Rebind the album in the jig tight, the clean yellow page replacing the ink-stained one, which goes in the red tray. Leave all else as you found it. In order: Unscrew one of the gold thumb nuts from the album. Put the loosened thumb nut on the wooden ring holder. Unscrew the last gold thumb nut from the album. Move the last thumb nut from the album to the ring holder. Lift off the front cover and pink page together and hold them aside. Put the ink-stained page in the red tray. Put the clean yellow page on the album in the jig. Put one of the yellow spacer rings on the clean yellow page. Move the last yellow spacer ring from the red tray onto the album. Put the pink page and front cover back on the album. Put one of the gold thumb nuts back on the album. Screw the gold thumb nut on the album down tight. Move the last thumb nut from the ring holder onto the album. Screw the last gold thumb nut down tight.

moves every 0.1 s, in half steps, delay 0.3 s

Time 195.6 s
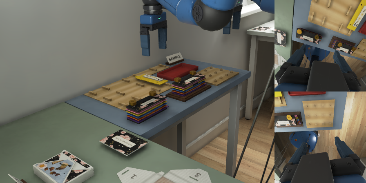C521 R595567582500600500559500581094e624534512 L511569524500600500559500581094e546525453

hold
B502497499
B507490496
B513481493
B519472490
B525464487
B529458485
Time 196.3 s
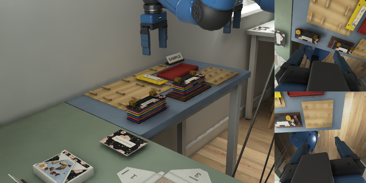C521 R596566586500600501560499580094e625534517 L512568528500600501560499580094e546525459

B532454483
B533452482
B532452482
B531454483
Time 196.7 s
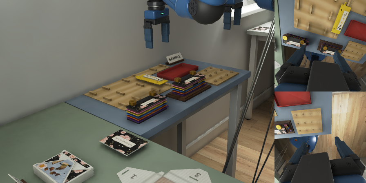C521 R603567610500600500563500577094e628534538 L517569556500600500563500577094e547525484

B529458484
B525463486
B520470489
B515478492
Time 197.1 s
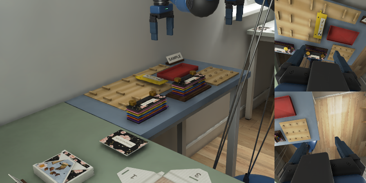C521 R613567635500600500568500574094e634534562 L524569586500600500567500574094e550525512

B510487495
hold
hold
hold
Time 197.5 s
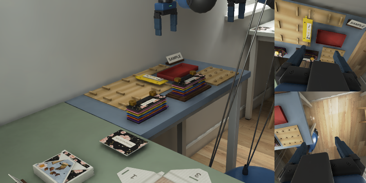C521 R619568648500600500569500572094e638534574 L528569602500600500569501572094e552525527

hold
hold
hold
B500500500
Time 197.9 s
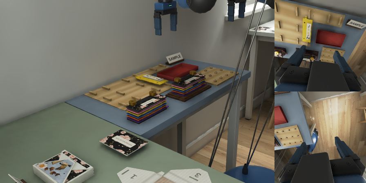C521 R618567646500600501569499572094e638534574 L528569600500600500569500572094e552525526

R500508500e500510500 L500510500e500510500
R500522496e500524500 L500522496e500524500
R500534496e500536500 L500536496e500536500
R500546500e501540497 L500546500e499540498
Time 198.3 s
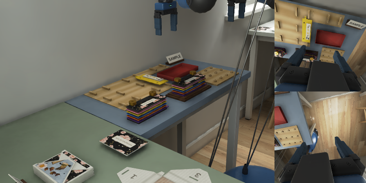C521 R618568648500600500569500572094e638535574 L528570601500600500569500572094e552526526

R499552503e501540497 L501550502e501542497
R501544502e499540498 L501544502e500540500
R500540500e500540500 L500540500e500540500
R499538498e500540500 L499538498e500540500
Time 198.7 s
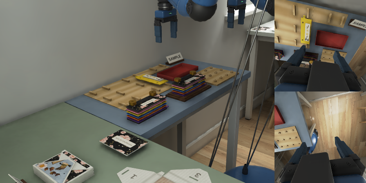C521 R618578647500600500569500572094e638543573 L528580601500600500569500572094e552535526

R501536497e500540500 L499536498e500540500
R502536499e500540500 L500538500e500540500
R500538500e500540500 L500538500e500540500
R500540500e500540500 L500538500e500540500
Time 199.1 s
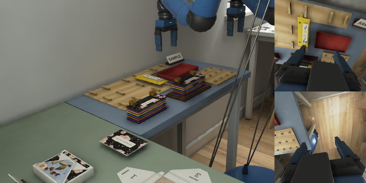C521 R618587647500600500569500572094e638552573 L528589601500600500569500572094e552544526

R500538500e500540500 L500536500e500540500
R500528500e499540503 L500528500e499538503
R500514500e499526505 L500514500e499526503
hold
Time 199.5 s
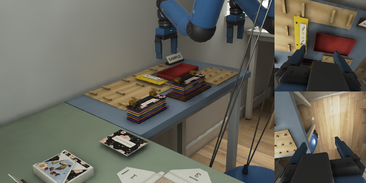C521 R618596647500600500569500572094e638561573 L528597601500600500569500572094e552553526

hold
hold
hold
R492502491500516500460 L490502478500490500481
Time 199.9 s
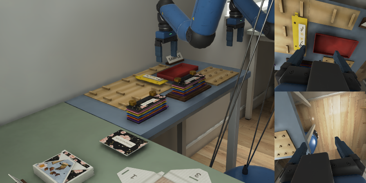C521 R618597647500600500569500572094e638564574 L528599601500600500569500572094e552556526

R483504478500532500460 L477500453500478500500
R468506461500536500460 L467500436500470500500
R455506443500538500460 L462500427500466500500
R448506433500538500468 L461500425500464500500
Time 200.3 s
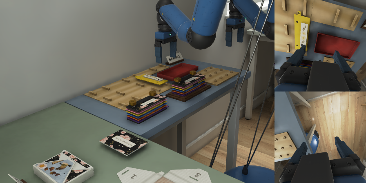C521 R616598645500600500578500563092e638564572 L525599596500600500563500577087e552557522

R444506431500536500500 L463500424500464500500
R444506431498536501500 L463500424498464501500
R444506431499538503500 L461500425498464501500
R441506430501538502500 L461500425500464500500
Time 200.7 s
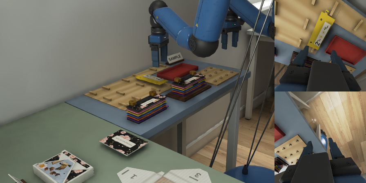C521 R605599631501600501592499538054e641565563 L517599579500600501540499592075e553561511

R441506430500538500500 L463502424500466500500
R443506429498538501500 L461502425498466501500
R443506429498536501500 L461500425498464501500
R441506430498536501500 L461500425500464500500
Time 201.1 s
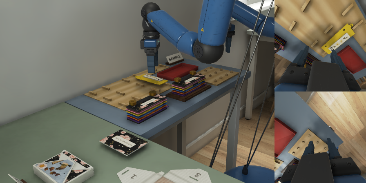C521 R593601615501600501599499510045e646564560 L509599562500600501514499599075e555563501

R441506430499538503500 L461500425500464500500
R441506430499538503500 L461500425498464501500
R441506430498538501500 L461500425498464501500
R441506430498538501500 L461500425498464501500
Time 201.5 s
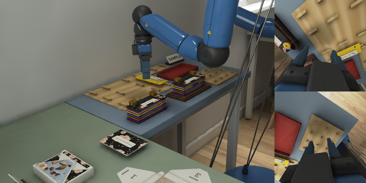C521 R580602600501600501598499482045e647564562 L500599546500600501485499599075e558564495

R441506430498536501500 L461500425500464500500
R441506430498536501500 L461500425500464500500
R441504430499538503500 L461500425497466499500
R445504433498538501500 L463500424497466499500
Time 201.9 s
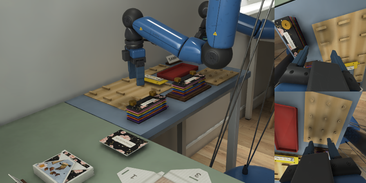C521 R567604584501600500589499454045e642565566 L492599529500600501458499591075e559564492

R449506439498538501500 L464498426498466501500
R461506456500538500500 L470498441498470501500
R477504472500534500500 L478500457500478500500
R490502487498520501500 L487500477500490500500
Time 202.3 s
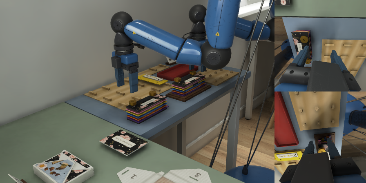C521 R555605569500600500572500431045e633564567 L483599512500600500436500577075e557564491

hold
R501500502 L501498502498500501500
hold
hold
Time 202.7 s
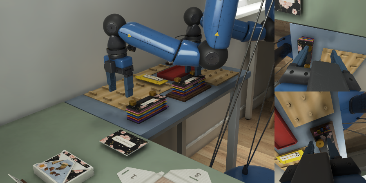C521 R552606565500600500560500420045e630564566 L480599506500600500428500570075e555564491

R500502500
R499504503500500500460
R501502502500500500460 L502500499
R501500502500500500460
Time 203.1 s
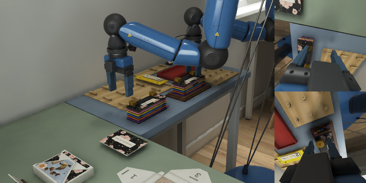C521 R552606566500600500560500420045e630564566 L480599506500600500428500570075e555564491

hold
R500500500500500500462
hold
R500500500500494500500
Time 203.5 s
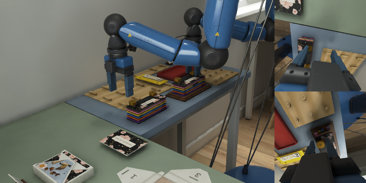C521 R552606566500600500560500420026e630564567 L480599506500600500428500570075e555564491

R500500500500454500500
R500500500500412500500
R500500500500394500500
R500500500500390500500
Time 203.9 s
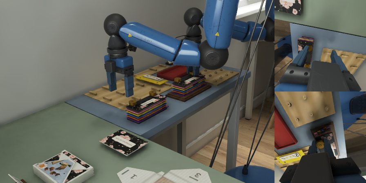C521 R552606566500600500571500430026e630564566 L480599506500600500428500570075e555564491

R502500499500390500500
R502500499500392500500
R502500499500392500500
R500500500500390500500
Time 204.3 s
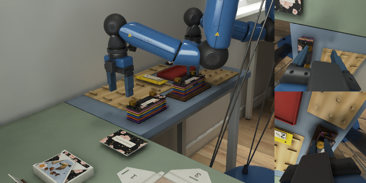C521 R552606566500600500600500505026e630564566 L480599506500600500428500570075e555564491

R500500500500390500500
R500500500500392500500
R502500499500392500500
R502500499500390500500
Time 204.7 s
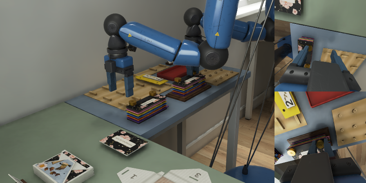C521 R552606566500600500563500577026e630564566 L480599506500600500428500570075e555564491

R500500500500390500500
R501500502500392500500
R501500502500392500500
R500500500500390500500
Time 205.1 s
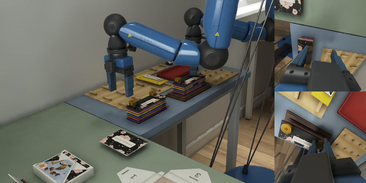C521 R552606566500600500485500599026e631564566 L480599506500600500428500570075e555564491

R501500502500390500500
R501500502500392500500
R501500502500392500500
R499500503500390500500
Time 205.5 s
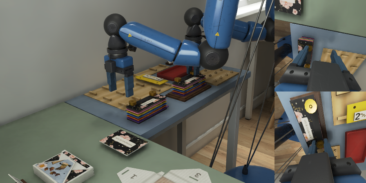C521 R552606566500600500416500555026e631564566 L480599506500600500428500570075e555564491

R499500503500390500500
R499500503501392502500
R498500501501392502500
R500500500501390502500
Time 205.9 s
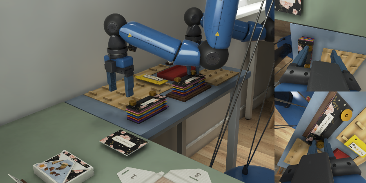C521 R552606566500600499403500475026e630564567 L480599506500600500428500570075e555564491

R500500500500390500500
R500500500500398500510
R500500500500438500509
hold
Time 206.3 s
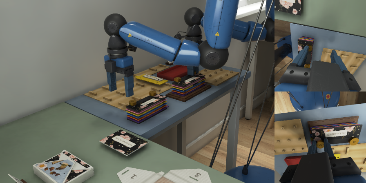C521 R552606566500600500454500411026e631564567 L480599506500600500428500570075e555564491

R499500498500496500500
hold
hold
hold
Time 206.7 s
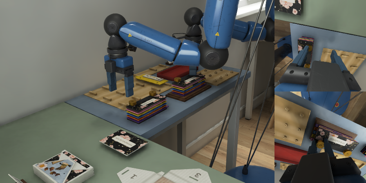C521 R552606566500600500480500402036e631564567 L480599506500600500428500570075e555564491

hold
R500500500500548500500
R500500500500594500500
R500498500500608500500
R501498502500608500500
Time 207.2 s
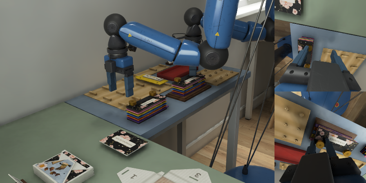C521 R552606566500600500466500406035e630564566 L480599506500600500428500570075e555564491

R501500502500608500500
R500500500500608500500
R500500500500610500500
R500500500500610500500
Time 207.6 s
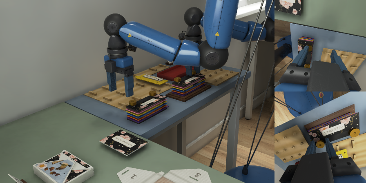C521 R552606566500600500408500461035e631564566 L480599506500600500428500570075e555564491

R500500500500608500500
R500500500499608498500
R500500500499610498500
R500498500500610500500
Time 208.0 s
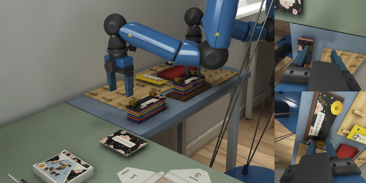C521 R552606566500600500410500543035e631564566 L480599506500600500428500570075e555564491

R502498499500608500500
R502500499500608500500
R500500500500608500500
R500500500500610500500
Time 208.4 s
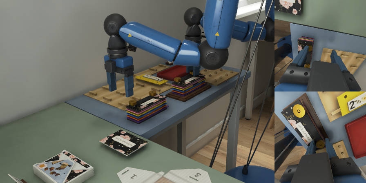C521 R552606566500600500471500596035e631564566 L480599506500600500428500570075e555564491

R500500500500610500500
R500500500500608500500
R500500500500608500500
R500498500500610500500
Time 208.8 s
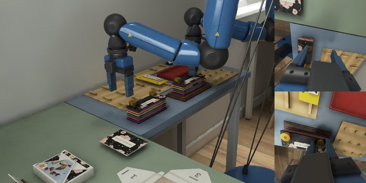C521 R552606566500600500552500585035e631564566 L480599506500600500428500570075e555564491

R500498500500610500500
R500500500500608500500
R500500500500608500500
R500500500500608500500
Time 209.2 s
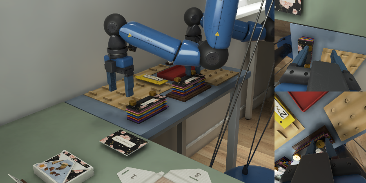C521 R552606566500600500598500518035e630564566 L480599506500600500428500570075e555564491

R502500499500610500500
R502500499500602500500
R500500500500562500500
R500498500500520500500
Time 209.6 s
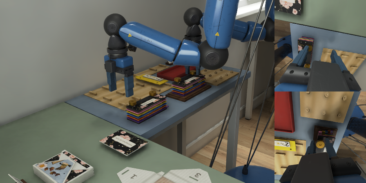C521 R552606566500600500580500439035e630564566 L480599506500600500428500570075e555564491

hold
R500500500501500502466
hold
R500500500500500500500
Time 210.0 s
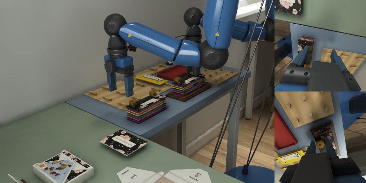C521 R552606566500600500560500420035e630564566 L480599506500600500428500570075e555564491

hold
hold
hold
hold
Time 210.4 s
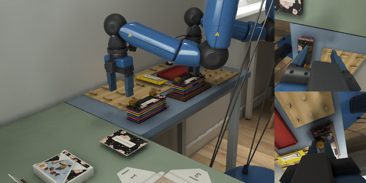C521 R552606566500600500560500420026e631564566 L480599506500600500428500570075e555564491

hold
R500500500500454500500
R500500500500406500500
R500500500500392500500
R500500500500392500500
R500500500500392500500
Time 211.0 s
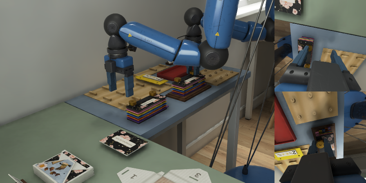C521 R552606566500600500584500445026e631564566 L480599506500600500428500570075e555564491

R500500500500392500500
R500500500500390500500
R500500500500390500500
R500500500500392500500
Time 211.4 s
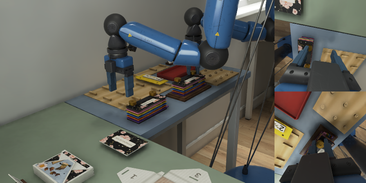C521 R552606566500600500597500525026e631564566 L480599506500600500428500570075e555564491

R500500500500392500500
R500500500500390500500
R500500500500390500500
R500500500500392500500
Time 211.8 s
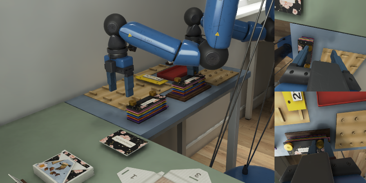C521 R552606566500600500546500589026e631564566 L480599506500600500428500570075e555564491

R500500500500392500500
R500500500500390500500
R500500500500390500500
R500500500500390500500
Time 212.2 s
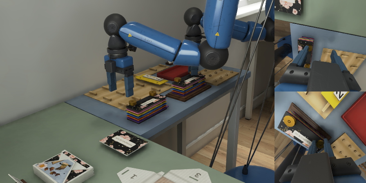C521 R552606566500600500465500594026e630564566 L480599506500600500428500570075e555564491

R500500500501392502500
R500500500501392502500
R500500500500390500500
R500500500500390500500
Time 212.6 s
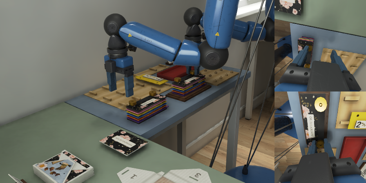C521 R552606566500600500407500537026e630564566 L480599506500600500428500570075e555564491

R500500500500390500500
R500500500500392500500
R500500500500392500500
R500500500500390500500
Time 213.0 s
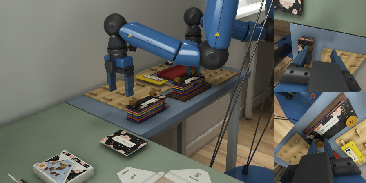C521 R552606566500600500411500455026e630564566 L480599506500600500428500570075e555564491

R500500500500398500510
R500500500500438500508
R500500500500478500500
hold
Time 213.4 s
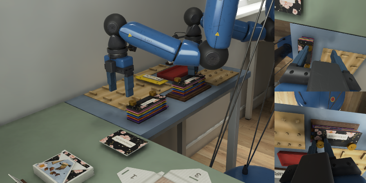C521 R552606566500600500471500404026e630564566 L480599506500600500428500570075e555564491

hold
hold
hold
hold
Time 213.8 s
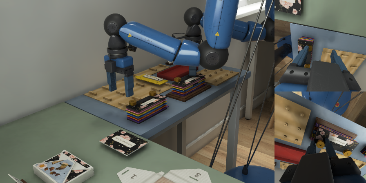C521 R552606566500600500480500402034e630564566 L480599506500600500428500570075e555564491

R500498500500548500500
R500498500500594500500
R500500500500608500500
R502500499500608500500
R502500499500608500500
R500500500500608500500
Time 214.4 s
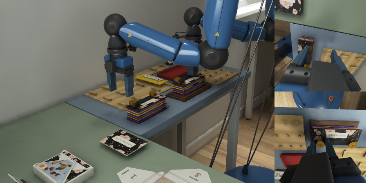C521 R552606566500600500431500428034e630564566 L480599506500600500428500570075e555564491

R500500500500610500500
R500498500500610500500
R500500500500608500500
R500500500500608500500
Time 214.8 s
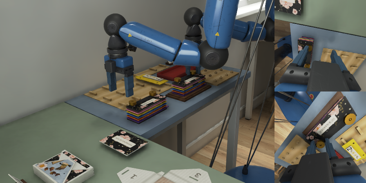C521 R552606566500600500400500503034e630564566 L480599506500600500428500570075e555564491

R500500500500608500500
R500500500500610500500
R500500500500610500500
R500498500500608500500
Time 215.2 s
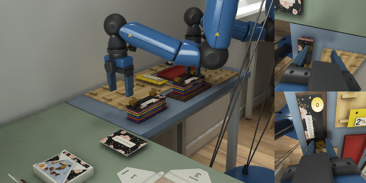C521 R552606566500600500435500576034e630564566 L480599506500600500428500570075e555564491

R500498500500608500500
R500500500500610500500
R502500499500610500500
R502500499500608500500
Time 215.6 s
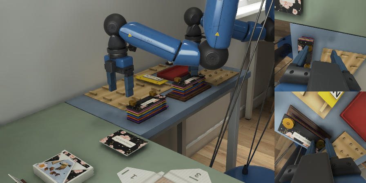C521 R552606566500600500513500599034e630564566 L480599506500600500428500570075e555564491

R500500500500608500500
R500500500500608500500
R500498500500610500500
R500498500500610500500
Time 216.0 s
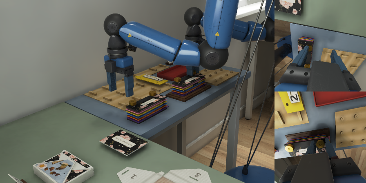C521 R552606566500600500582500557034e630564566 L480599506500600500428500570075e555564491

R500500500500608500500
R500500500500608500500
R500500500500610500500
R500500500500602500500
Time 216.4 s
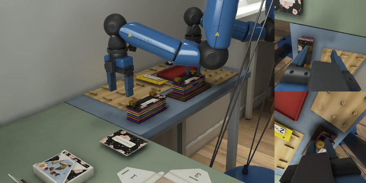C521 R552606566500600500597500477034e630564566 L480599506500600500428500570075e555564491

R500500500500562500500
R500500500501520502500
hold
R502498499500500500466
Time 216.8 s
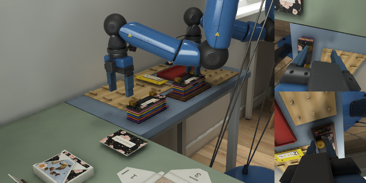C521 R552606566500600500561500421034e630564566 L480599506500600500428500570075e555564491

hold
R500500500
hold
hold
